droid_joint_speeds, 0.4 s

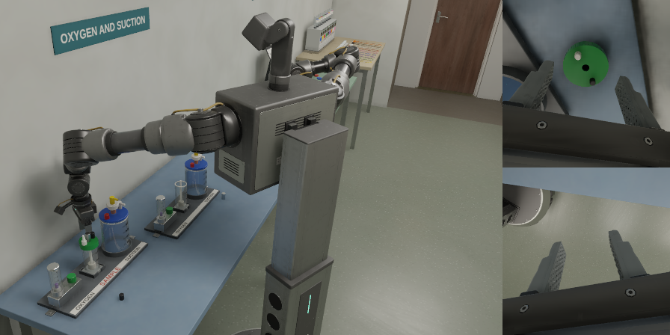R joints 113 66 -121 135 -76 0 -72, 359 -399 284, 0 0 -100, 75 -66 0, 52. L joints 74 43 -114 66 -53 3 20, 538 450 52, 0 0 -100, 99 -11 0, 74. Torso joints 885. Base. Camera -844 939 1052, 65 -61 -46, -67 -74 6

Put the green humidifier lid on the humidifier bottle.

[0.00, 0.00, 0.00, 0.00, 0.00, 0.00, 0.00, 0.53, -0.10, -0.07, -0.01, -0.16, 0.08, 0.04, -0.05, 0.33, 0.000, 0.000, 0.000, 0.000]
